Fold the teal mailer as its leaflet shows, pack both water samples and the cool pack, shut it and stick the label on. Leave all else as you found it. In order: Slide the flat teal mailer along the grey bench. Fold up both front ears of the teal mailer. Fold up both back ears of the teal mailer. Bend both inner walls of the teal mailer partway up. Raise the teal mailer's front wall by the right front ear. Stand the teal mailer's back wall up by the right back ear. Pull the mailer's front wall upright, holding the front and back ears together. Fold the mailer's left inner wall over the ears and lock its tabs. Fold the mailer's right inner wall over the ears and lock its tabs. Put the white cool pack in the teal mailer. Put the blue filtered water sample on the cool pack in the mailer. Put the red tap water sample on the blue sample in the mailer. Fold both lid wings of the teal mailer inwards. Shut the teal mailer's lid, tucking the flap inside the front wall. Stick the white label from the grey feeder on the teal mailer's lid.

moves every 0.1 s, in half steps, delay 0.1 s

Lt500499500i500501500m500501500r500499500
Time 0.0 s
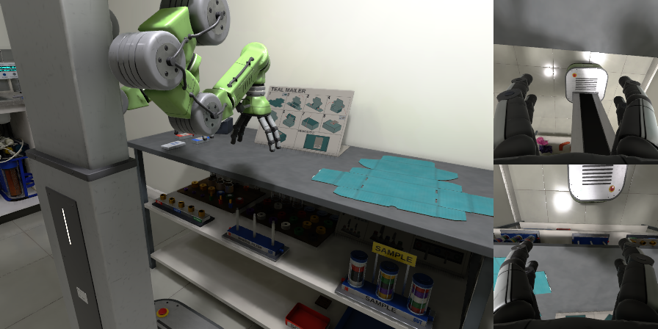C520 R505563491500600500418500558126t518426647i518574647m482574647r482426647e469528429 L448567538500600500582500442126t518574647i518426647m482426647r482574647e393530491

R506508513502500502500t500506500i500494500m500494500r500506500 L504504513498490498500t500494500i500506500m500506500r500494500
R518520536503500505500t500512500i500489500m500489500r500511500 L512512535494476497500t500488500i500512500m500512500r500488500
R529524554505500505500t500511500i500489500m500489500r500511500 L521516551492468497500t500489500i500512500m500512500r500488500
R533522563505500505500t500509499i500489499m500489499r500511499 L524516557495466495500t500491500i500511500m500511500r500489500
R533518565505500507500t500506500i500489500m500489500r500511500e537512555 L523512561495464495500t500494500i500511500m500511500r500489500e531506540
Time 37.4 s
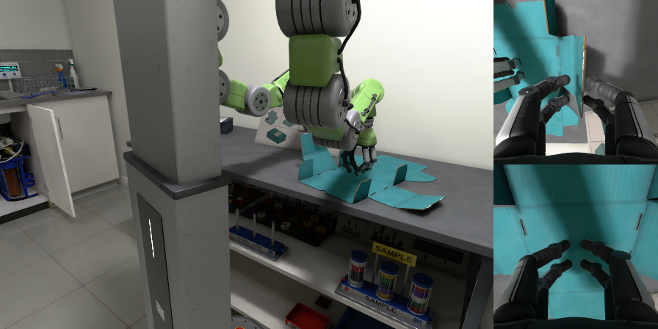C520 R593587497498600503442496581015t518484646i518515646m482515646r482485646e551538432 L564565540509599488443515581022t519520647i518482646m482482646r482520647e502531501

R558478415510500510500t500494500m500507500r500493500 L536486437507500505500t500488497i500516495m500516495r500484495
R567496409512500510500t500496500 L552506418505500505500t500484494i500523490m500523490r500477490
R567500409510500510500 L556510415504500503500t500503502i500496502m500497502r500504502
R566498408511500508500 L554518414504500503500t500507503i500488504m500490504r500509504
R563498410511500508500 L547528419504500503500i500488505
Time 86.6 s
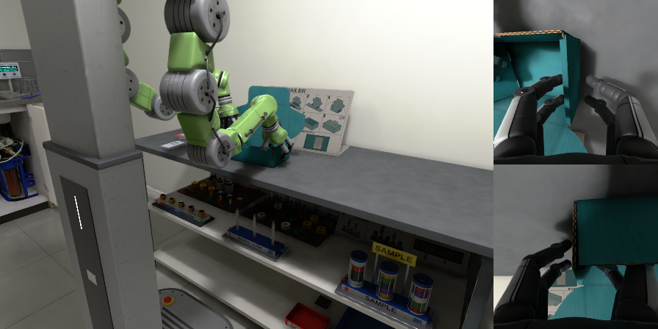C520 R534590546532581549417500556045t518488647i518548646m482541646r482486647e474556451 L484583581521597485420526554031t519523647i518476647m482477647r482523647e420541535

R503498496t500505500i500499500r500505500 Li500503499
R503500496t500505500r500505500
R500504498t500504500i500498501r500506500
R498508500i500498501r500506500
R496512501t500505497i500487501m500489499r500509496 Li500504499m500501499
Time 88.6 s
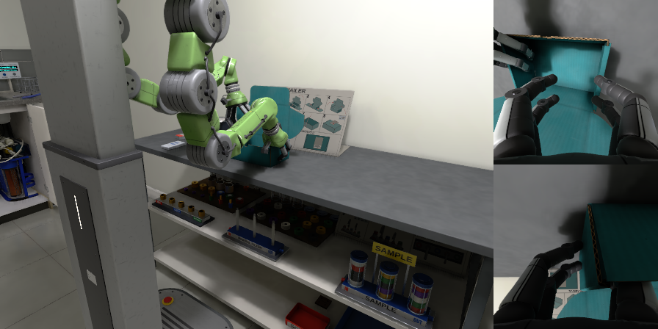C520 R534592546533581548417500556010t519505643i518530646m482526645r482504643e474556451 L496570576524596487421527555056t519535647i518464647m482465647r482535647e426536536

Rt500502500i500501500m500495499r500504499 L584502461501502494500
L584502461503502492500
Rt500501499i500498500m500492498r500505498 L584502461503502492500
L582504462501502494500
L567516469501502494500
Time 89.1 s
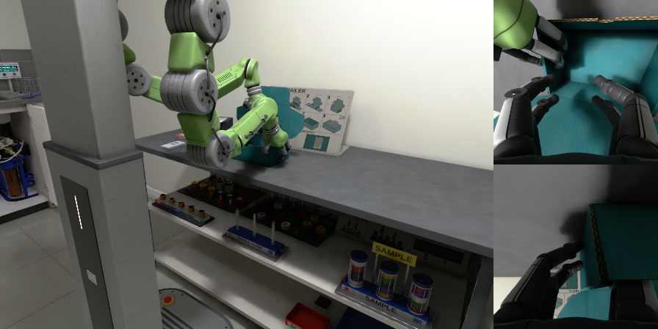C520 R534592546533581548417500556009t519506644i518531646m482527646r482505643e473556451 L520571565528595488424529558056t519535647i518464647m482464647r482536647e438533534

L540536481
L516536491
L502518498
hold
R498498500
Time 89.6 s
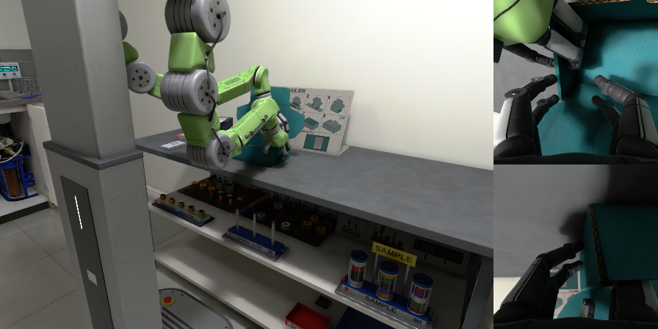C520 R534592546532581549417500556008t519506643i518530646m482527646r482505643e473556451 L528577562530595488425531558056t519535647i518464647m482464647r482536647e443533533

Rr500504498
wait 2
L498506502
L498512502500502500500
L498514502
L498516500
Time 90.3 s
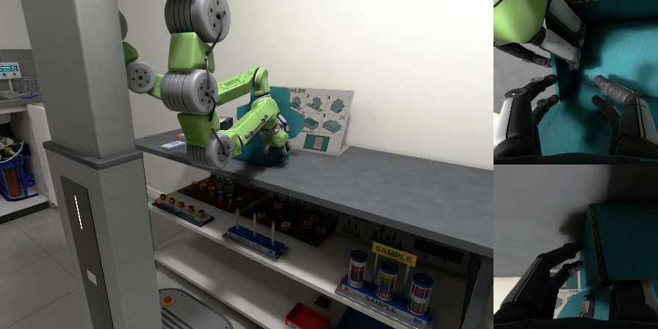C520 R534592546532581549417500556008t519506643i518530646m482527646r482505643e474556451 L528579562530595488425531559056t519535647i518464647m482464647r482536647e443533533

R498500500 L498516500
R498502500 L496522501i500501500
Rr500505498 L496530501
R498504500r500506497 L494536501i500504501
R498506500t500502499i500498499m500492498r500508495 L494542501i500506502
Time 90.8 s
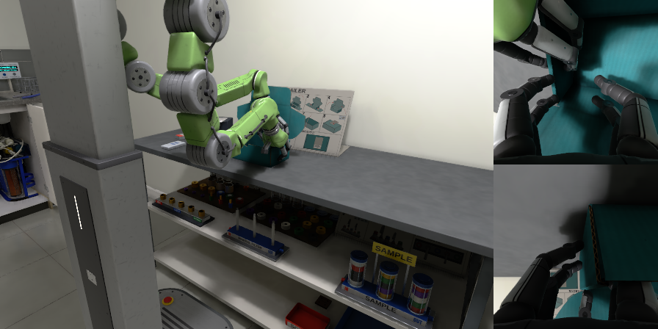C520 R534592546533581549417500556008t519506644i518530646m482526646r482504644e474556451 L529581562531594487426533559060t519535647i518460645m482463647r482536647e442533534

R500508502m500494498r500507496 L494546501i500508502m500502500
R498506502t500501500i500499500m500498500r500503499 L494546501i500511502m500504500
R498504502t500499500i500501500m500501500r500499500 Li500513502
R498502502t500498500i500502501m500502500r500499500 Li500515503m500507500
R500500502t500498500i500503501m500503500r500498500 Li500517503
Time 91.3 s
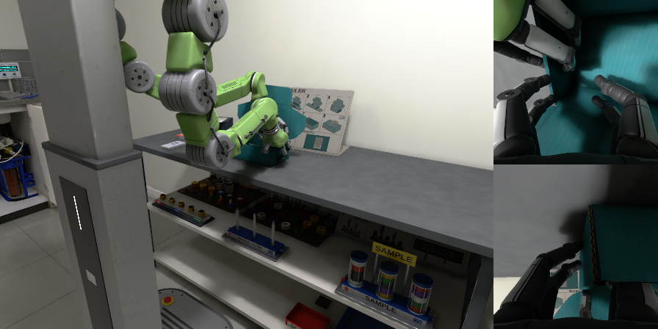C520 R534592545532581549417500556009t519505644i518529645m482526646r482502645e474556451 L528581563534593485428536559064t519535647i518455645m482459646r482536647e441534535

R500500502t500497500i500504500m500503500r500498500 Li500519502m500509500
R500498500t500492500i500507500m500506500r500493500 Li500522502m500511500
R500498500t500479502i500515500m500512501r500479500 Li500525501m500512500
R500498502t500474503i500522500m500516501r500470501 L492538499i500527500m500514499
R500496502t500473502i500528499m500519501r500471501 L494520497i500530499m500515499
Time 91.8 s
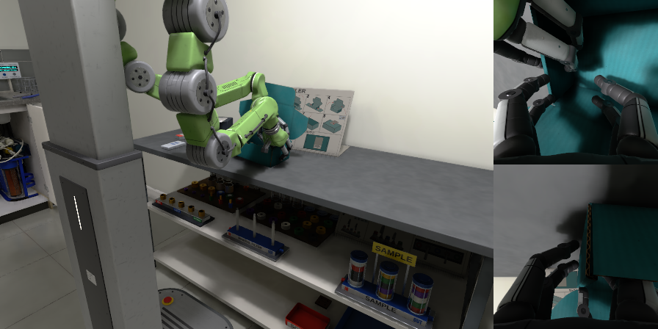C520 R534591545532581549417500556034t519489645i518540646m482535646r482489645e474556451 L529582563534593484428537558066t519535647i518453647m482458647r482536647e442534535

R498490500t500481500i500525497r500481501 L496500497i500531498m500515498
R494458491t500489500i500518497m500506500 L499478496i500531497m500501500
R489426484500500502500i500501500m500500499 L494460501i500523496m500494500
R492434488492500511500i500490502m500497500 L462454518i500511497
R500458500486498522500i500486502m500496500 L428462536506500503500t500499500i500489501m500496500r500499500
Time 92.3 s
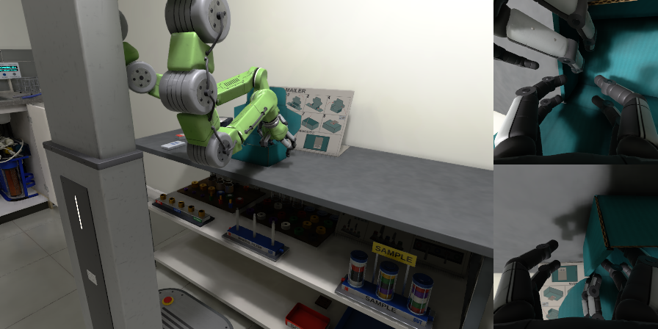C520 R533583544532582548417499556086t519466647i518567644m482550647r482466646e474555451 L528577563530594487426532558037t519536647i518483645m482469646r482536647e443533534

R505470507480498529500i500488501m500496500 L416480538504500509500t500505500i500476502m500493500r500505500
R506472511480498531500t500503500i500497501m500498500r500503500 L419490532507500518500t500511500i500471502m500488501r500511500
R508474512480498529500t500509500i500495500m500494500r500508500 L422496526508498522500t500512500i500477501m500488501r500512500
R512478510480498529500t500511500i500491500m500489500r500511500 L420496524508498522500m500491500
R512488510480498529500t500506500i500488500m500488500r500505500 L416494523508500522500
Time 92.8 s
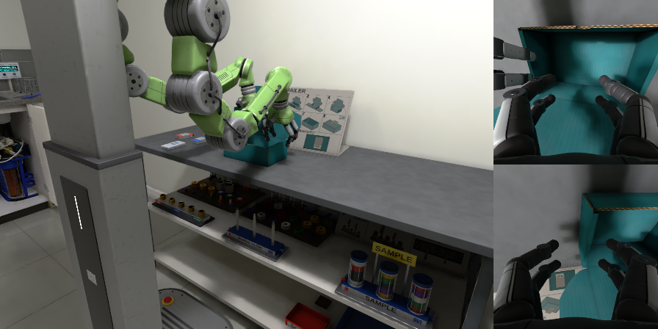C520 R534574545509593535417488555069t519469647i518554647m482545647r482468647e486548467 L508571572521597492422521559071t519545647i518458647m482456647r482544647e434534535

R512498512480498529500t500504500i500488500m500488500r500505500 L416494523506500521500
R509506508480498529500i500488500m500488500r500503500 L420496524506498521500
R508510503483498527500i500488500m500489500 L431496520506498521500
R504512499489500518500i500488500m500495500 L459498513505500515500
R503510496i500488500m500496500 L485500503
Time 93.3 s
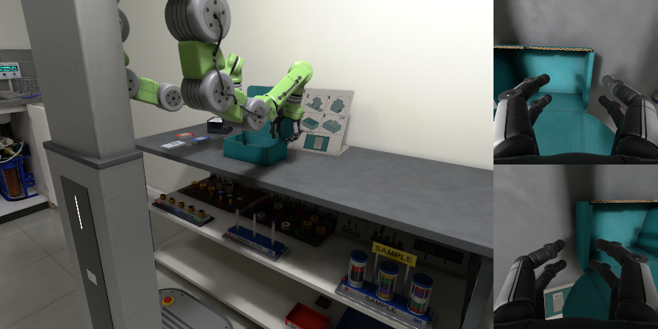C520 R536575548482597517422475557043t519477647i518536646m482527647r482476647e499537480 L487570579503600499420503559079t519548647i518452647m482452647r482547647e427532534

R499506496t500502499i500498499m500497499r500503499
R498500498500500500500t500506498i500496499m500491498r500509498
Rt500499500i500496500m500499500r500500501
R498500500t500498501r500497501 L498498500
Rr500495501e502502502 L491498503e498492502
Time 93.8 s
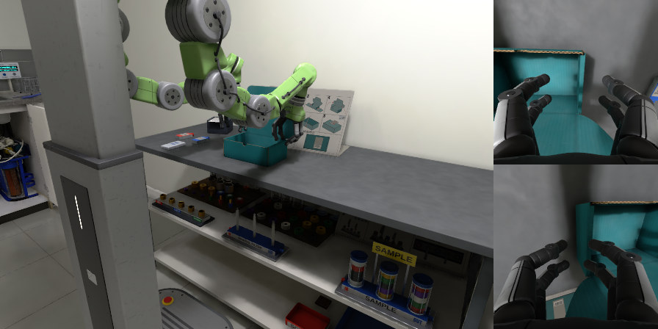C520 R537576547479597515423474558030t519480646i518526646m482520646r482482646e501536481 L485570579500600500420500560079t519548647i518452647m482452647r482548647e427531533

R491502504t500499500e502504502 L460500519e477488502
R484506509 L424502537
R486514508 L404504548
R491520503 L400504549
R498524500 L400510545500498500500
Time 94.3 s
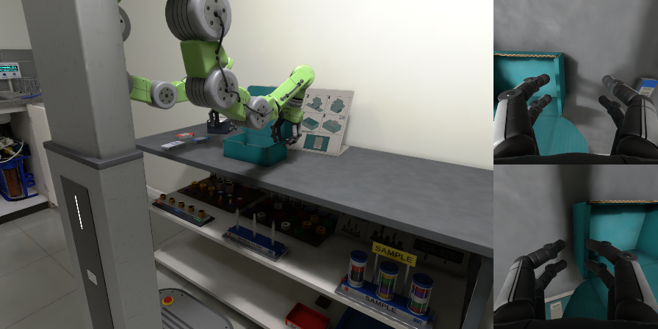C520 R535578549479597515423474558030t519477646i518523646m482523647r482477647e500537482 L471570586500600500420500560080t519548647i518452647m482452647r482548647e419530533

R500526498 L401516539
R501536496 L402522535
R499542496i500499501 L402526533
R499542496i500499502 L404530533
Ri500498503m500499502 L404530535
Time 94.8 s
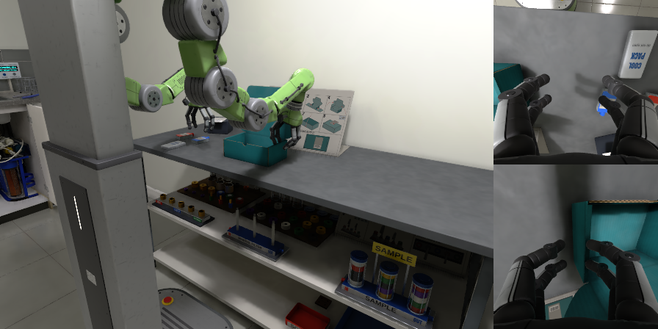C520 R534580549478596518422472557031t519477646i518524645m482524645r482477647e500538481 L443575597501600500419501559080t519548647i518452647m482452647r482548647e407534533

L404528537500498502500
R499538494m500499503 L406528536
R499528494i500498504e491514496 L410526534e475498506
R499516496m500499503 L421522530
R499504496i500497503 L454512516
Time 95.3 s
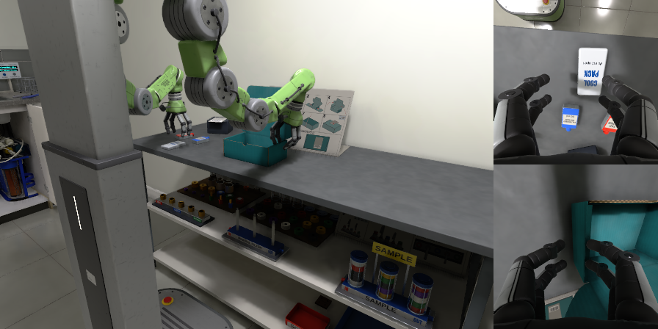C520 R534580549478596518423471557031t519477646i518524646m482524646r482477647e501539481 L416583606501600500419501558080t519548647i518452647m482452647r482548647e399536533

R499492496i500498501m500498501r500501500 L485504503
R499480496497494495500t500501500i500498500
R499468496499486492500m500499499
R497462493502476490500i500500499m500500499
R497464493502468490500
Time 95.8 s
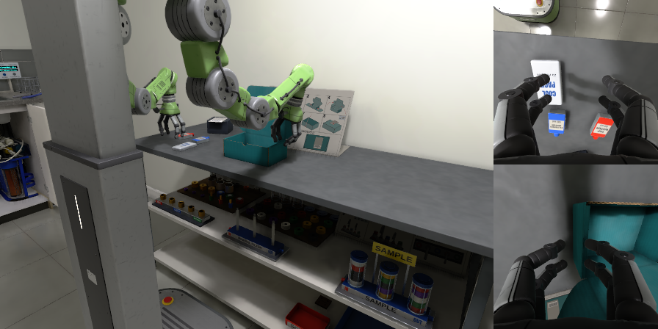C520 R535576549480597515419475553028t519478646i518522648m482521648r482478647e500537482 L410585609500600500419500558080t519548647i518452647m482452647r482548647e397536534

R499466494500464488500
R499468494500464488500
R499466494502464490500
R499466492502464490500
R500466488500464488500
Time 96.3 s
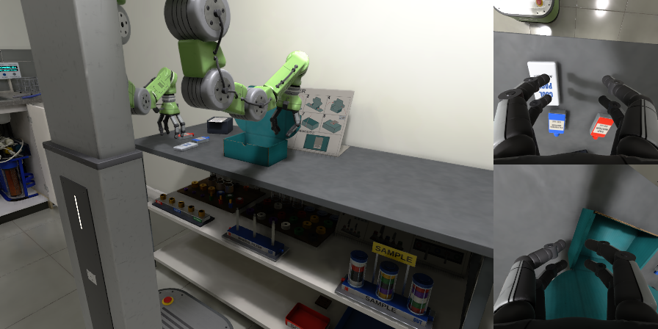C520 R535567548486598511404484524028t519478646i518522647m482522647r482478647e499530483 L410584608500600500419500558080t519548647i518452647m482452647r482548647e397536534

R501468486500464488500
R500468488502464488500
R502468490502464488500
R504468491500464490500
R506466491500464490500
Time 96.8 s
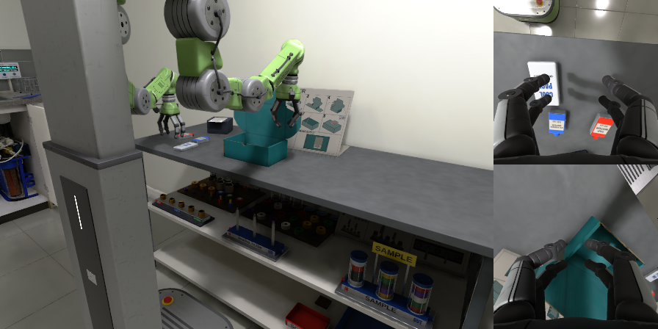C520 R535558545494599509401495489028t519478646i518522647m482522647r482478647e496524481 L410584608500600500419500558080t519548647i518452647m482452647r482548647e397536534

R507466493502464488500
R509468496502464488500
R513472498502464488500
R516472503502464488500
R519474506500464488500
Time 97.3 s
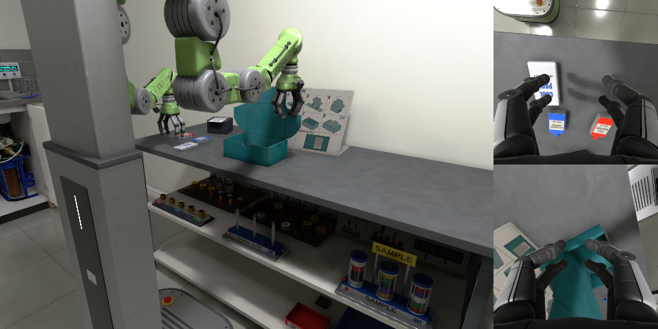C520 R538549544501600509410505456028t519478646i518522647m482522647r482478647e495517481 L410584608500600500419500558080t519548647i518452647m482452647r482548647e397536534

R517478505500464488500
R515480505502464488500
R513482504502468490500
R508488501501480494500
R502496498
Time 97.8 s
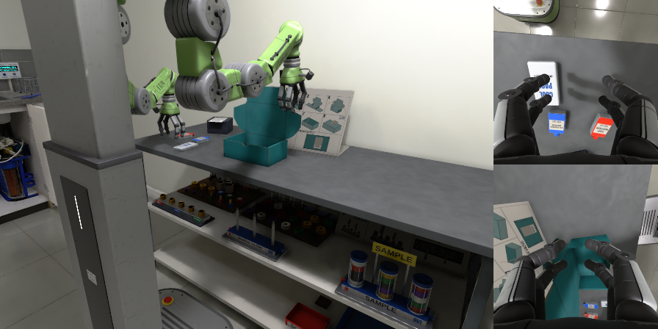C520 R543543546509599512431514429028t519478646i518522647m482522647r482478647e496514482 L410584608500600500419500558080t519548647i518452647m482452647r482548647e397536534

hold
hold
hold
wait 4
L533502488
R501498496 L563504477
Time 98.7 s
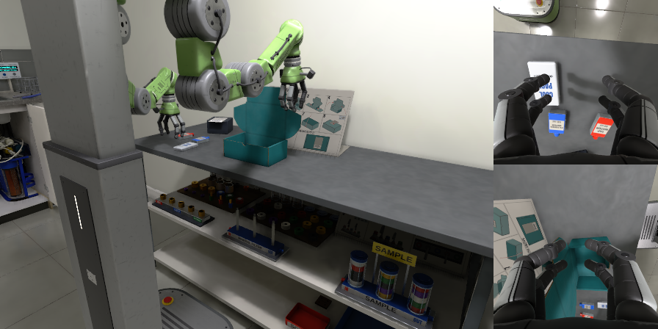C520 R543543546509599512433515427028t519478646i518522647m482522647r482478647e496514482 L410584608500600500419500558080t519548647i518452647m482452647r482548647e397536534

R501500496 L574504473
L570504474500498500500
L544504484
L514500492
hold
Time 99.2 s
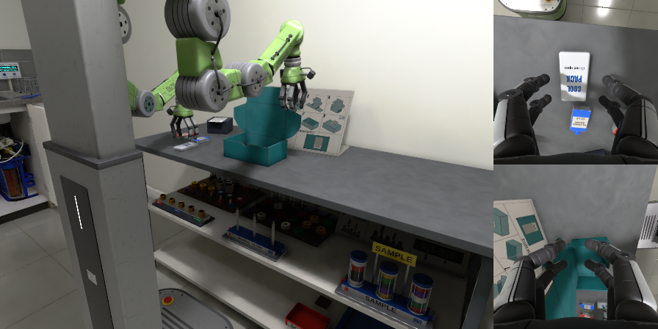C520 R543543546509599512433515427028t519478646i518522647m482522647r482478647e496514481 L427586603500600500418500558080t519548647i518452647m482452647r482548647e401538531

hold
hold
hold
L500528498
L500554498
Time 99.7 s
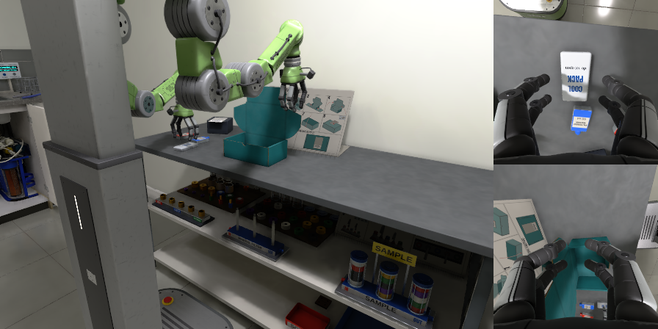C520 R543543546509599512433515427028t519478646i518522647m482522647r482478647e496514481 L427586603500600500418500558080t519548647i518452647m482452647r482548647e401538531

L500552498
L500538498
L500520498
hold
L498498498
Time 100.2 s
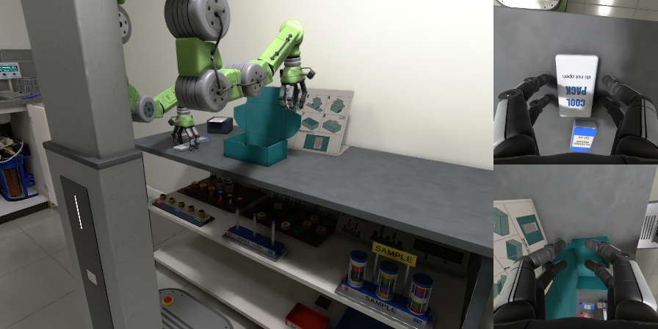C520 R543543546509599512433515427028t519478646i518522647m482522647r482478647e496514481 L427597603500600500418500558080t519548647i518452647m482452647r482548647e401542530

Lt500497500i500502500m500503500r500497500
Lt500492500i500507500m500508500r500492500
Lt500488500i500511500m500512500r500488500
Lt500490500i500511500m500512500r500488500
Lt500498500i500502500m500502500r500499500
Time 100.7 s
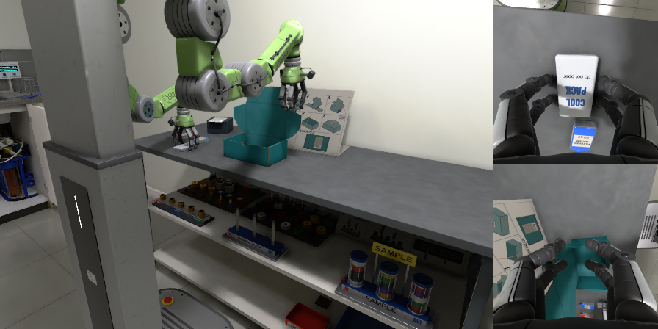C520 R543543546509599512433515427028t519478646i518522647m482522647r482478647e496514481 L427597603500600500418500558067t519541647i518458647m482458647r482541647e401542530

Lt500495499i500508499m500508499r500493499
Lt500490498i500515497m500515497r500485497
Lt500484497i500523495m500523495r500477495
Li500520495
Lm500520496
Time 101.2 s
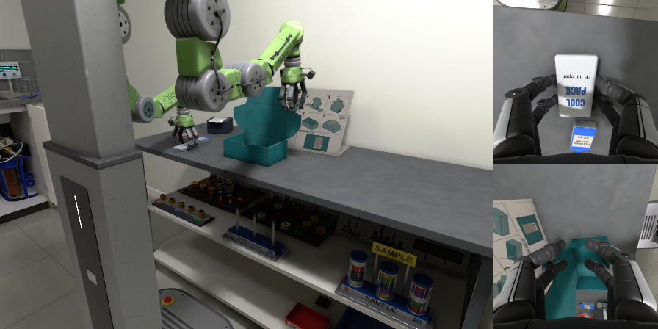C520 R543543546509599512433515427028t519478646i518522647m482522647r482478647e496514481 L427597603500600500418500558053t519534647i518465646m482466646r482534646e401542530

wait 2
L503458496
L511420494
L539418485
L570436474
L587454469500502500500
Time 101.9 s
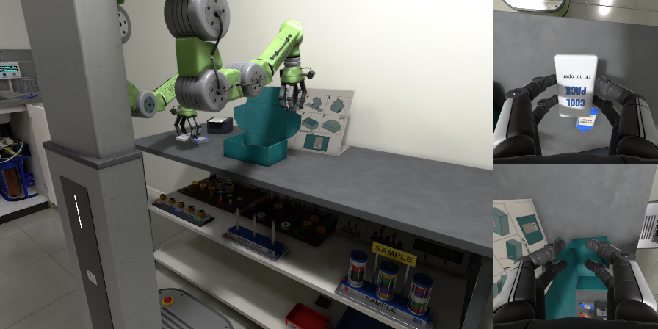C520 R543543546509599512433515427028t519478646i518522647m482522647r482478647e496514481 L433583601500600500418500558053t519534647i518466646m482466646r482534646e402538531

L594466466
L594472466
L594474466
L594474464498502500500
L592478462
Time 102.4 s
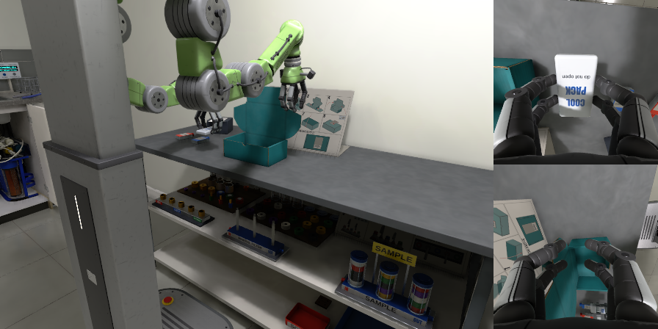C520 R543543546509599512433515427028t519478646i518522647m482522647r482478647e496514481 L459575592499600500419499558053t519534647i518466646m482466646r482534646e412534533

L593484460
L593490458
L593496456500502498500
R498498498e502502502 L591500456e551488499
L592502454
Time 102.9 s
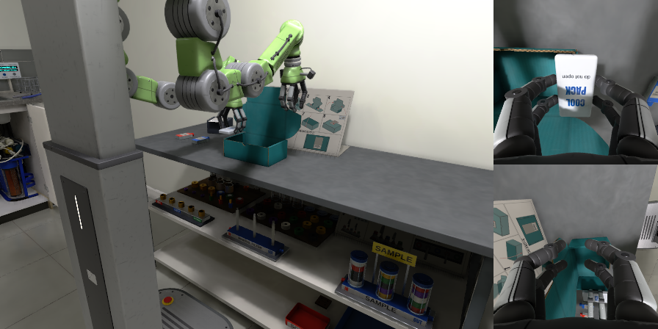C520 R543543546509599512433515427028t519478646i518522647m482522647r482478647e496514481 L485573581499600500420499559053t519534647i518466646m482466646r482534646e426531534

L589502455
L581502456
L568502462
L539502477
hold
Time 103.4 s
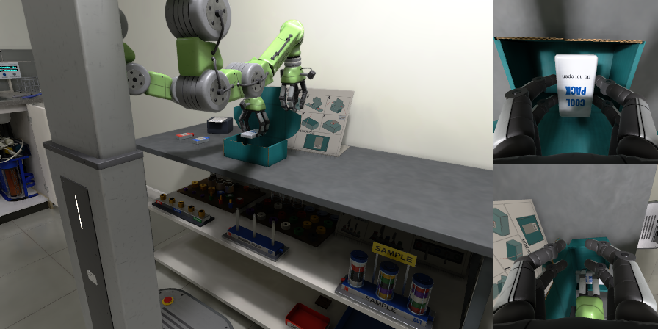C520 R544543546509599512433515427028t519478646i518522647m482522647r482478647e496514481 L507574569499600500420499560053t519534647i518466646m482466646r482534646e440527533

hold
hold
hold
hold
hold
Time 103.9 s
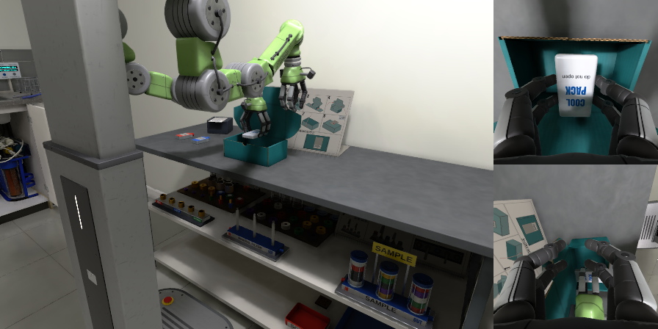C520 R543543546509599512433515427028t519478646i518522647m482522647r482478647e496514481 L507574569500600500420500560053t519534647i518466646m482466646r482534646e441527533

L496498501
hold
hold
hold
L502530500
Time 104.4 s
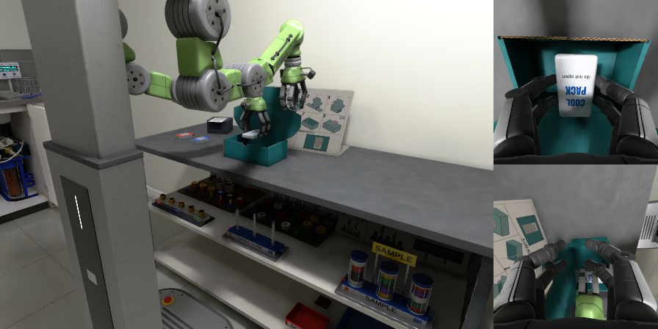C520 R543543546509599512433515427028t519478646i518522647m482522647r482478647e496514481 L507574569500600500420500560053t519534647i518466646m482466646r482534646e441527533

L504562501
L502570502
L500566500
L498554500
L498540500
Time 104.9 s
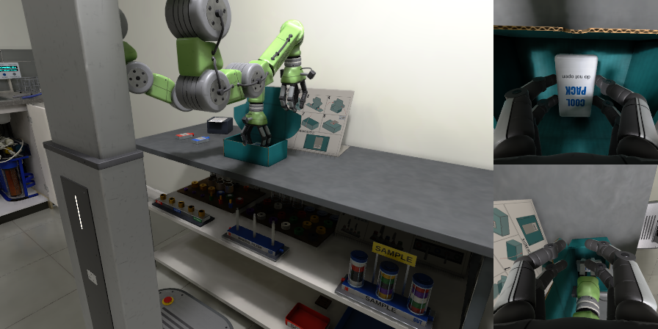C520 R543543546509599512433515427028t519478646i518522647m482522647r482478647e496514481 L508590570499600500420500560053t519534647i518466646m482466646r482534646e441532533

L496530499
L496522497t500490498i500514497m500515497r500485497
L498510498t500497499i500505499m500505499r500495499
L498502500t500501500i500499500m500499500r500501500
Lt500501500i500499500m500499500r500501500
